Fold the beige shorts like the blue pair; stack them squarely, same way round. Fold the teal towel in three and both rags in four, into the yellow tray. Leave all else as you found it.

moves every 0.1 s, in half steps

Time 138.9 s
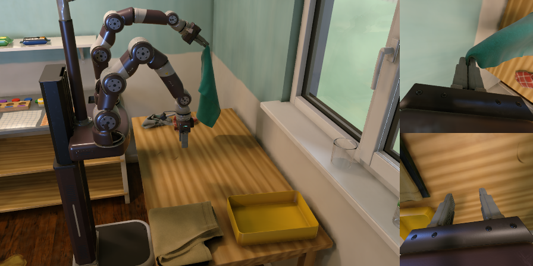C530 R485716598500600500479500598051e444603586 L513629701576561521439579490006e402594671

hold
hold
hold
hold
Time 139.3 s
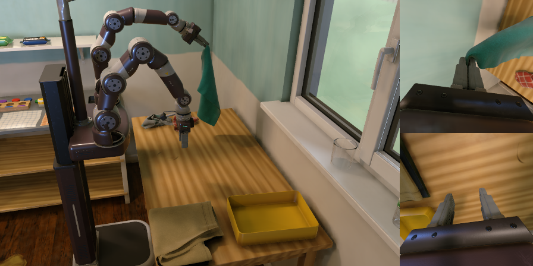C530 R485716598500600500479500598051e444603586 L513629701576561521439579490006e402594671

hold
hold
hold
hold
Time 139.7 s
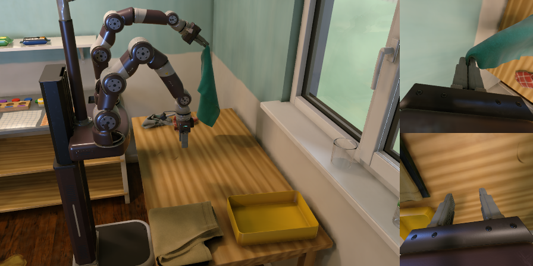C530 R485716598500600500479500598051e444603586 L513629701576561521439579490006e402594671

hold
hold
hold
hold
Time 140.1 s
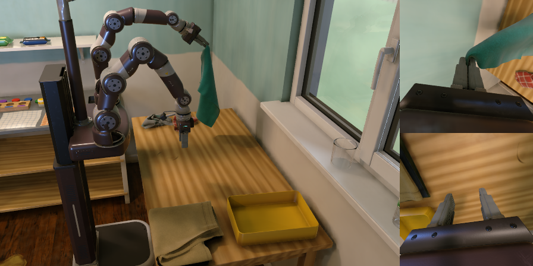C530 R485716598500600500479500598051e444603586 L513629701576561521439579490006e402594671

hold
hold
hold
hold
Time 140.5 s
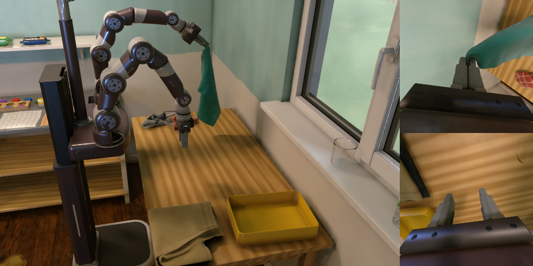C530 R485716598500600500479500598051e444603586 L513629701576561521439579490006e402594671

hold
hold
hold
hold
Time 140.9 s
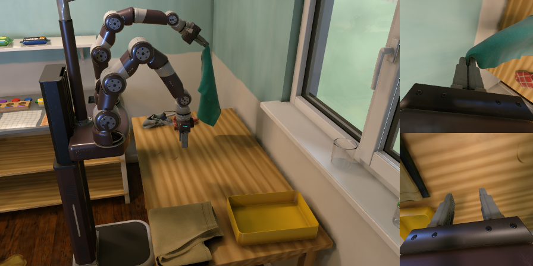C530 R485716598500600500479500598051e444603586 L513629701576561521439579490006e402594671

hold
hold
hold
hold
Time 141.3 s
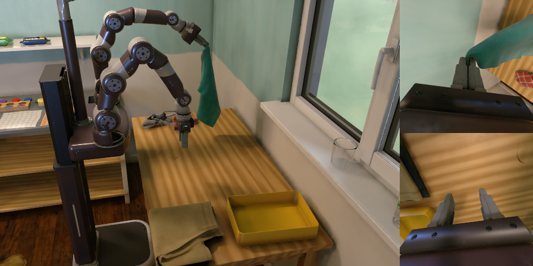C530 R485716598500600500479500598051e444603586 L513629701576561521439579490006e402594671

hold
hold
L498508499
L498520499498500501500
L498532499498498501500
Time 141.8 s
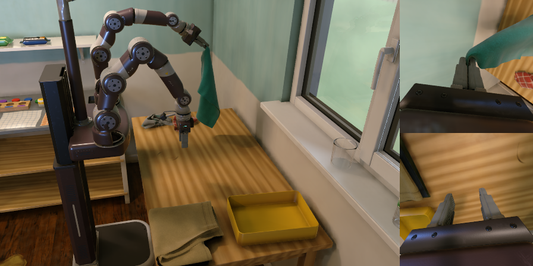C530 R485716598500600500479500598051e444603586 L513632701576562520439579490006e402594671

L497540497498498501500
L498548494496498501500
L498552494494498502500
L498554492494498502500
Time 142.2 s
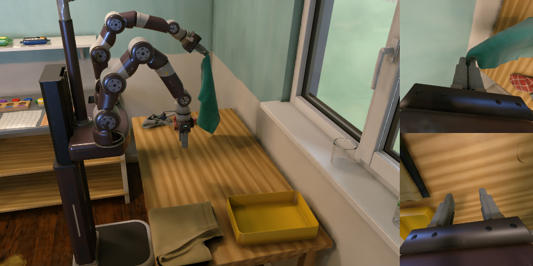C530 R485716598500600500479500598051e444603586 L513642701575563520438578487006e403595671

L497548490494498502500
L498544486494498502500
L498538484492498500500
L492536473487496499500
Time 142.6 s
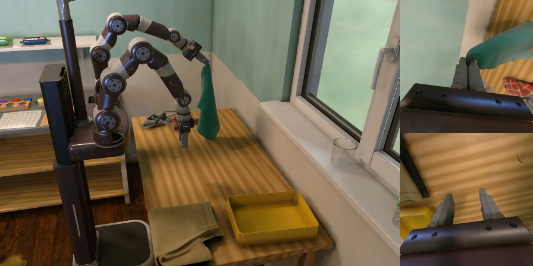C530 R485716598500600500479500598051e444603586 L513653698574565518438576482006e405597671

L489530462483496499500
L484528452483496499500
L483526447484496501500
L484524442483494499500
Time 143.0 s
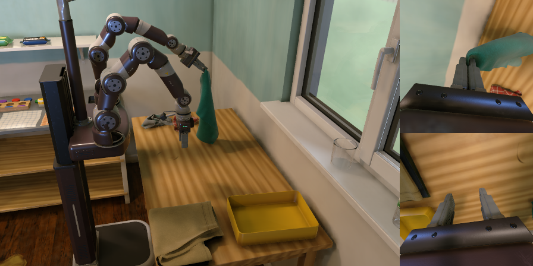C530 R485716598500600500479500598051e444603586 L510659689574566512439574471006e404597670

L484526444483496499500
L485528446484496501500
L486530450484496502500
L486532452484498502500e505498495
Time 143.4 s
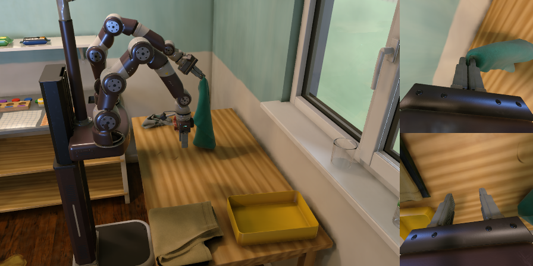C530 R485716598500600500479500598051e444603586 L508666677573568507440569459006e403597668

L487532454484498502500e507498494
L487532454484496502500e507502494
L488534451486496502500e507506494
L489532453486498502500e509506493
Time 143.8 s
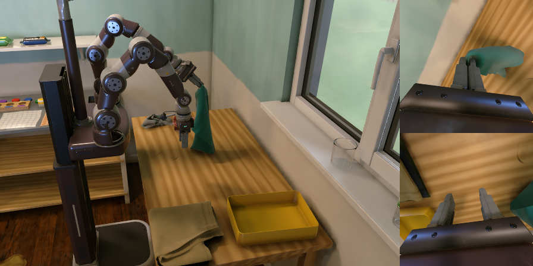C530 R485716598500600500479500598051e444603586 L506673669572569502440564451006e404597666

L487532456486498502500
L490530457486498502500
L491528461488498503500
L492520471492498502500
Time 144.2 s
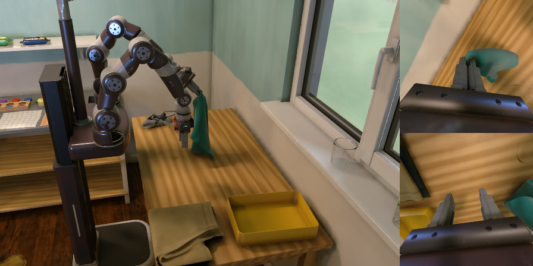C530 R485716598500600500479500598051e444603586 L504681659571571496440557443006e407599665

L494512479494498500500
hold
L496500495
hold
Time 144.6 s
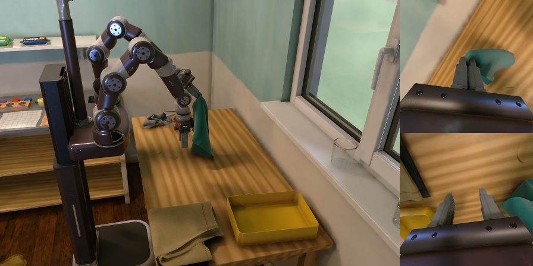C530 R485716598500600500479500598051e444603586 L503683657571571495440555441006e408599664

hold
hold
hold
L498496499500500500500
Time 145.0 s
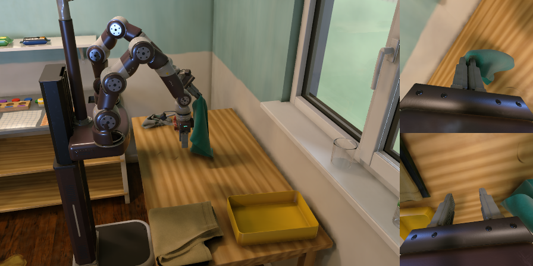C530 R485716598500600500479500598051e444603586 L503683657571571494440555441006e408599664

hold
hold
hold
hold
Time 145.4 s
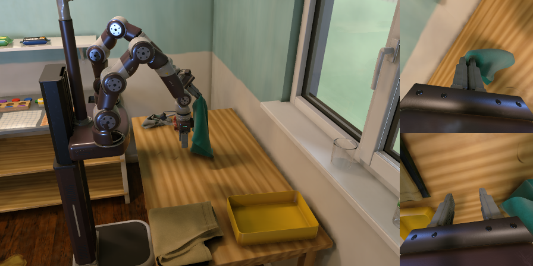C530 R485716598500600500479500598051e444603586 L503683657570571494440555441006e408599664

hold
hold
hold
hold
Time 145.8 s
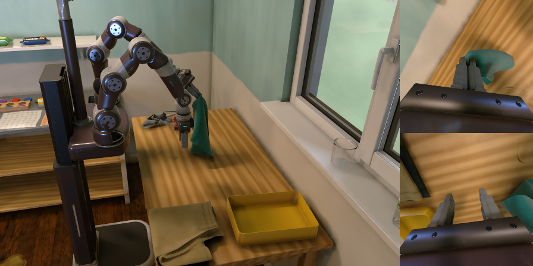C530 R485716598500600500479500598051e444603586 L503683657570571494440555441006e408599664

hold
hold
hold
hold
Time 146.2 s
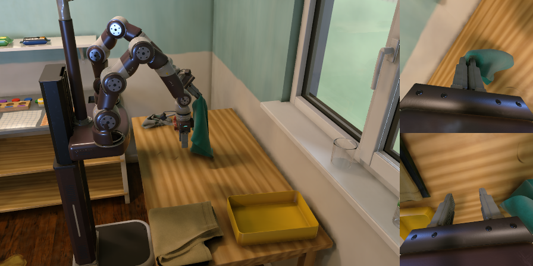C530 R485716598500600500479500598051e444603586 L503683657570571494440555441006e408599664

hold
hold
hold
hold
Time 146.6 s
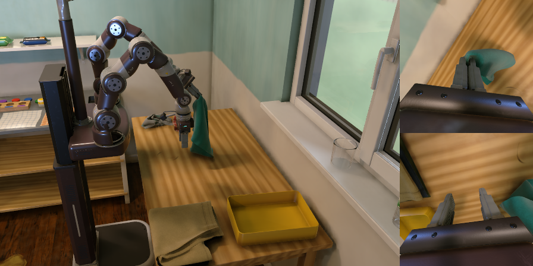C530 R485716598500600500479500598051e444603586 L503683657570571494440555441006e408599664

hold
hold
hold
hold
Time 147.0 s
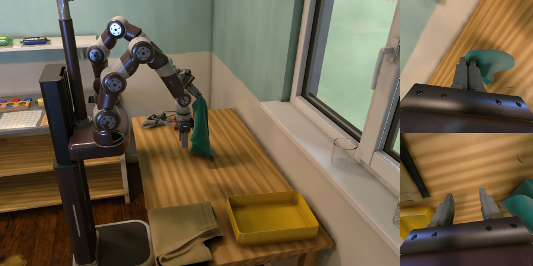C530 R485716598500600500479500598051e444603586 L503683657570571494440555441006e408599664

hold
hold
hold
hold
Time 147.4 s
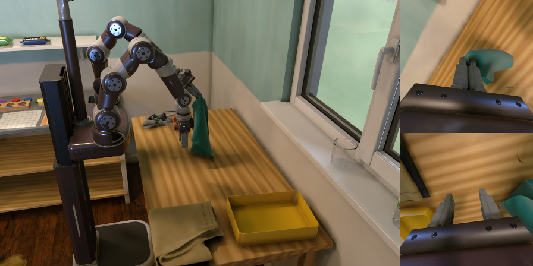C530 R485716598500600500479500598051e444603586 L503683657570571494440555441006e408599664

hold
hold
hold
hold
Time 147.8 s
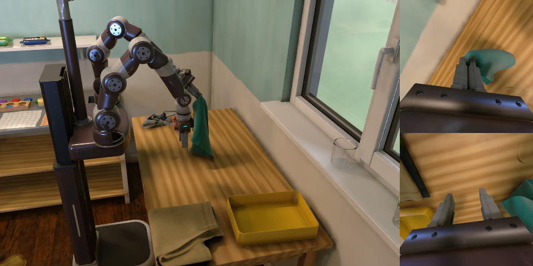C530 R485716598500600500479500598051e444603586 L503683657570571494440555441006e408599664

hold
R498498501501500496503
R498498501504498491497
R496500501506498484500
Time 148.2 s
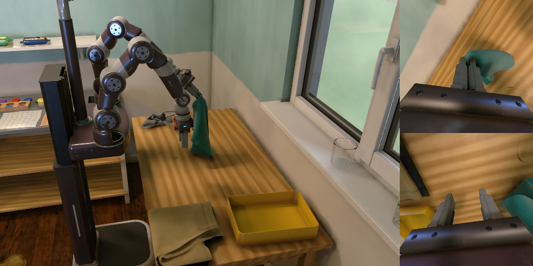C530 R485716598502600501479500598050e443602585 L503683657570571494440555441006e408599664

R494500502506498477500
R495502505509496473500
R496502509511496472495
R498502513510496470500e467506493 Le500498500
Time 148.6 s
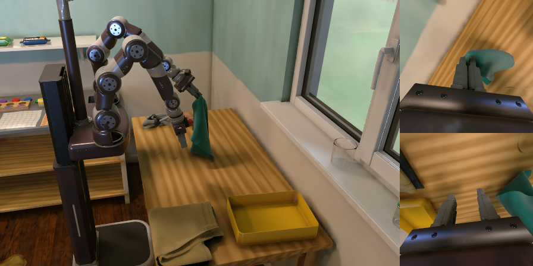C530 R484717600522597509476497597043e438601584 L503683657570571494440555441006e408599664

R498502513508496471500
R498504513507496475500 L496500501
R498504509507498479500
R498506513509498479497
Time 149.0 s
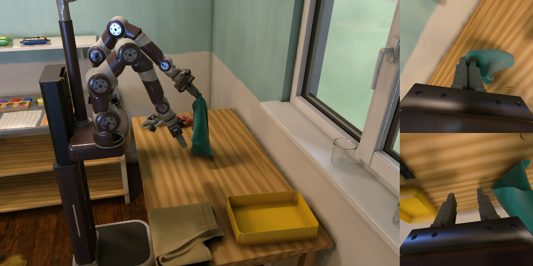C530 R485718602540591514473497596043e431604583 L503683657571571494440555441006e408599664

R497506528512496476500
R497508540511496474500
R496512551512496470500
R496514559512496470500
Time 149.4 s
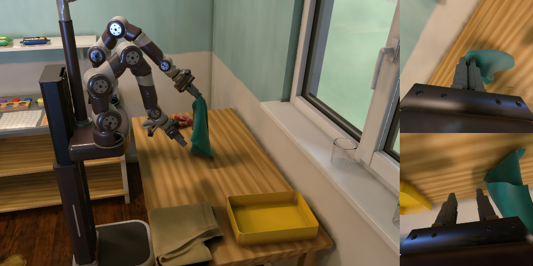C530 R484721611557579523469495595040e432609588 L503683657570571495440555441006e408599664

R493510564509500473500
R492506567506508477503e485536556 Le500498500
R492502567502516485500e480528568
R489502570498526492500e479518579
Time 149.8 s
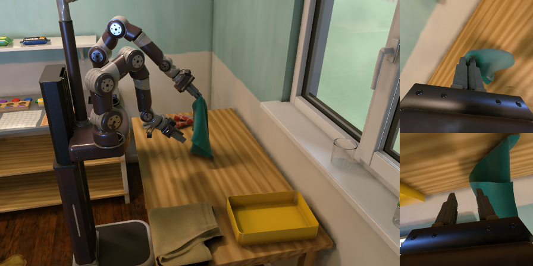C530 R483723626570568522474495597040e431616601 L503683657570571495440555441006e408598664

R487502572495530495500
R485502573495530497503
R486500568495530497503
R487500564496532495496
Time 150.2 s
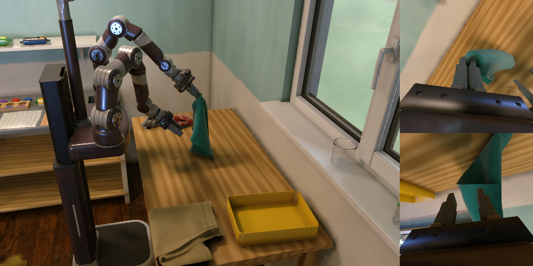C530 R481723642575566503497499600043e426620619 L503683657570571495440555441006e408598664

R489502557497530490500
R491502550496528487500
R493500548496528487500
R492500546498528486500
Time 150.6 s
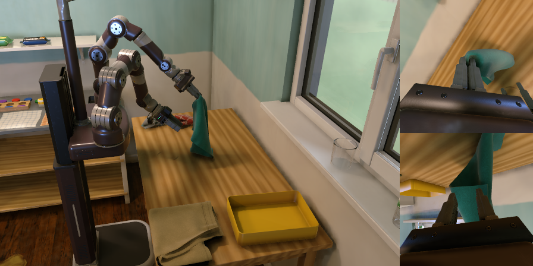C530 R479724654579559483520501598039e423628632 L503683657570571495440555441006e408598664

R494500539498524486500
R496500530496520487500
R496500522497516490500
R498500513500510494500
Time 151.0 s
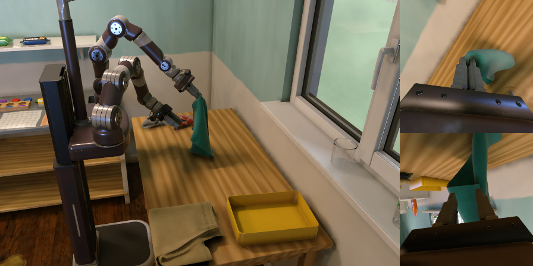C530 R478724662580551468536501593039e421638641 L503683657570571494440555441006e408598664

R499500504501504496500
hold
hold
hold
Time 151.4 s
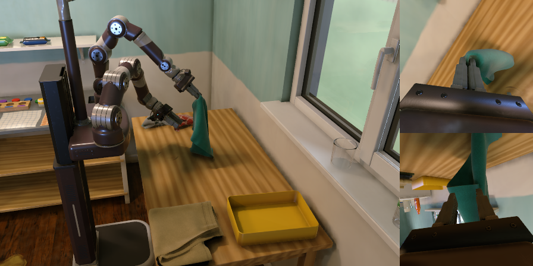C530 R478725662580550467538500592039e421640642 L503683657570571494440555441006e408598664

hold
hold
hold
R499496496
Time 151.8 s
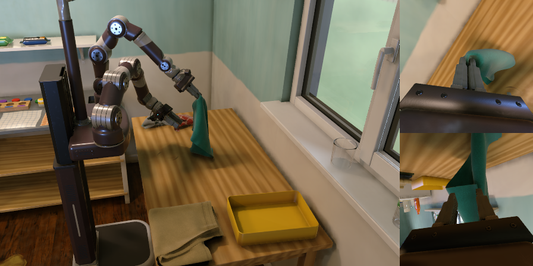C530 R478724662580550467538500592039e421640642 L503683657570571494440555441006e408598664

hold
hold
hold
hold
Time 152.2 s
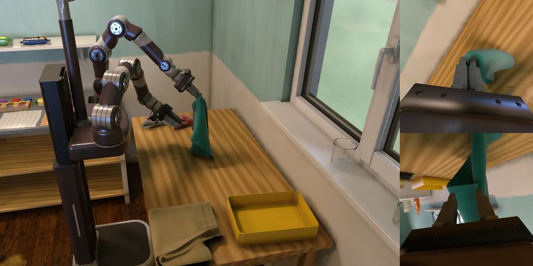C530 R478724662580550467538500592039e421639641 L503683657570571494440555441006e408598664

hold
hold
hold
R501500502499504498500
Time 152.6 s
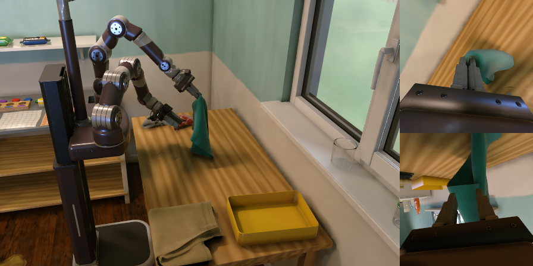C530 R478724662580550467538500592039e421639641 L503683657570571494440555441006e408598664

R505502505496506495504
R510502507495508491500
R513504509494510487500
R517504508491514484500
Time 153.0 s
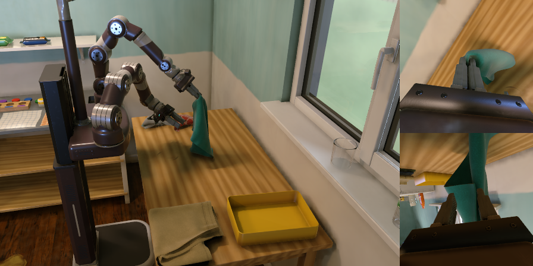C530 R481725664581542459545501589043e422646645 L503683657570571494440555441006e408598664

R519504507491516482500
R518504505491516482500
R520504503491514484505
R518502499492512486500
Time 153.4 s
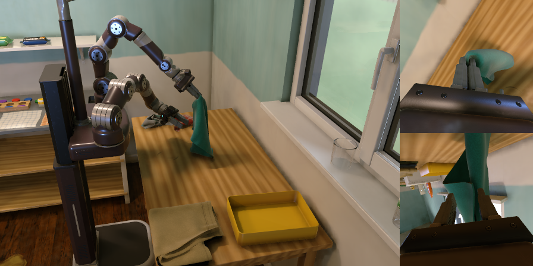C530 R485726665579530447555500583044e425660648 L503683657570571494440555441006e408598664

R517502495492508488500
R518504491495504491497
R518504484496500495500
R519502480497498497500
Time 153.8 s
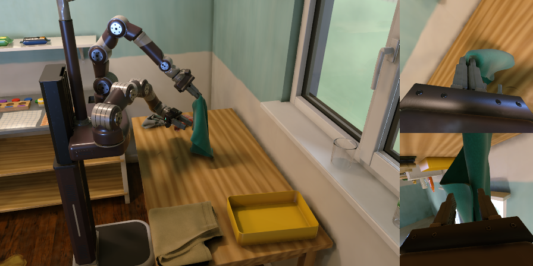C530 R490728663579522443559501581045e428667649 L503683657570571494440555441006e408598664

R519502480499498496500
R519502480
R520502482
R517500485
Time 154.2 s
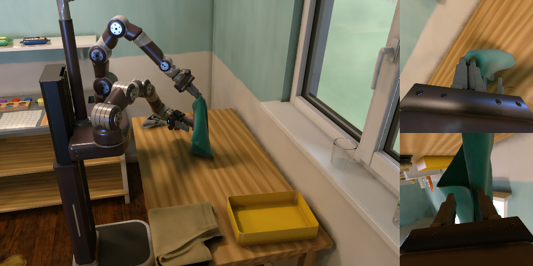C530 R495728659579521443558500581045e431667647 L503683657570571494440555441006e408598664

R515500485
R511500488
R507500494
R503498495
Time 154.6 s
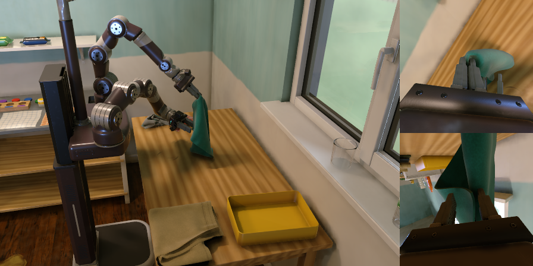C530 R497729658579521443558500581045e433666647 L503683657570571494440555441006e408598664

hold
hold
R498498499
hold
hold
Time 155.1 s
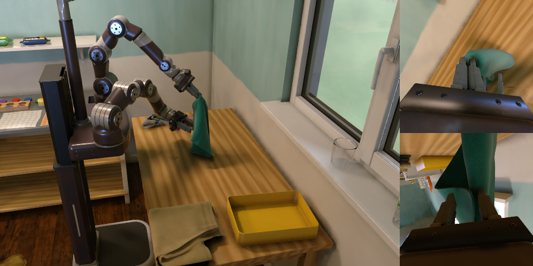C530 R497729658579521443558500581045e433666646 L503683657570571494440555441006e408598664

hold
R503498495500500500503
R509500493500500500492
R509500493
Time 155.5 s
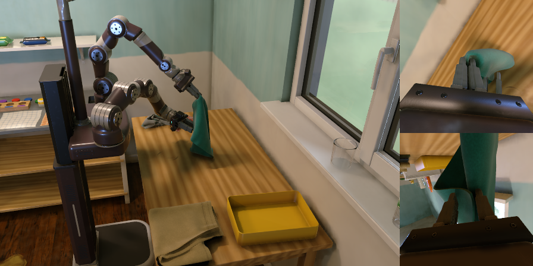C530 R498729657579521443558500581037e434666646 L503683657570571494440555441006e408598664

R507500496500500500485
R507500496
R507500496
R503500497
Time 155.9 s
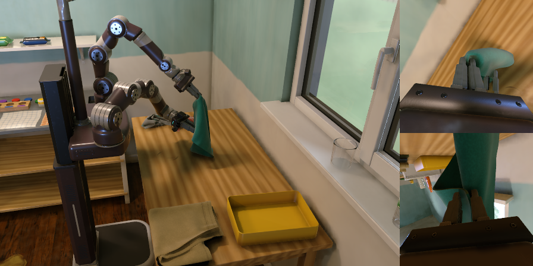C530 R500729657579521443558500581022e435667646 L503683657570571494440555441006e408598664

hold
hold
R498498499500500500490
R498498499500500500490
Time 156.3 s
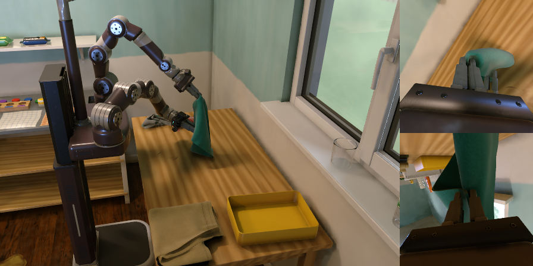C530 R500729657579521443558500581012e435667646 L503683657570571494440555441006e408598664

R499498498500500500492
hold
hold
R498498499502500499495
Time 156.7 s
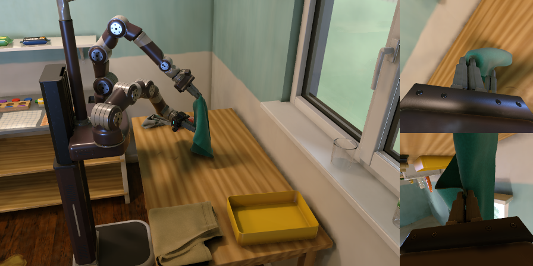C530 R500729657579521443558500581004e435667646 L503683657570571494440555441006e408598664

hold
hold
hold
hold
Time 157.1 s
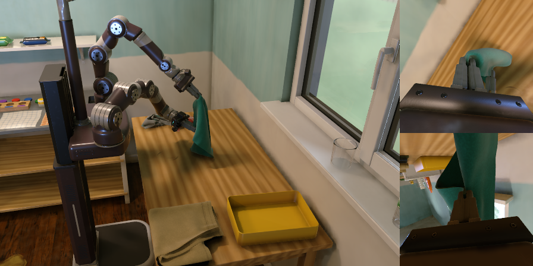C530 R500729657579521443558500581004e435667646 L503683657570571494440555441006e408598664

hold
hold
hold
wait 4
R495498495500496500500
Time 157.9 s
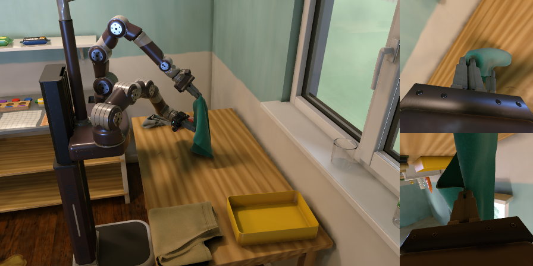C530 R500729657580521443558500581004e435667646 L503683657570571494440555441006e408598664

R488496493501490502500 L500496500501500498500
R481494491501486502500 L501496502503502495500
R476494490503482503500 L499496502504502493500
R476492488503476503500 L499496504504500493500
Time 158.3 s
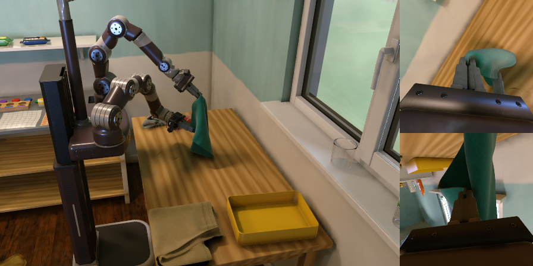C530 R496729656586523454547500588004e432660645 L503682658573568495442558443006e408598665

R475488486502472506500 L500496506504500493500
R481488485502472506500 L502496508504502491500
R487488485502472506500 L502494508504502491500
R494486485499472504500 L502494508504500493500
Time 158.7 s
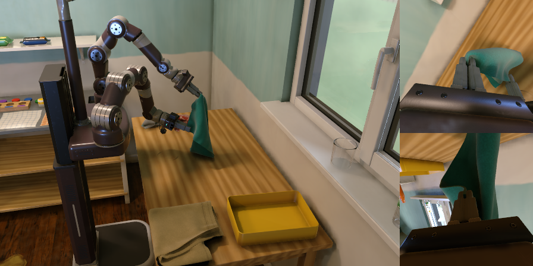C530 R492726653593528475526501597004e428648641 L504682660577564496445563445006e408599665

R497484482497472503500 L502494508505500495500
R498482480495470504500 L502494508507502494500
R498480480495472504500 L503492510507502494500
R500480477497472503500 L503492510505500495500
